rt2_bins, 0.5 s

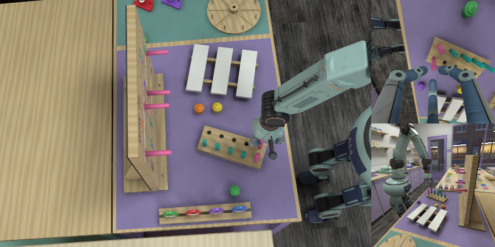R 375 -51 132, 0 0 -100, 87 -50 0, 27, tips 0 -22 146, 19 10 147, -19 10 147. Base. Camera 573 342 1368, 3 -35 -94, -100 6 -6

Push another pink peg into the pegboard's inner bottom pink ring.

0 129 127 97 129 130 128 221 128 132 127 124 126 127 132 126 127 128 128 128
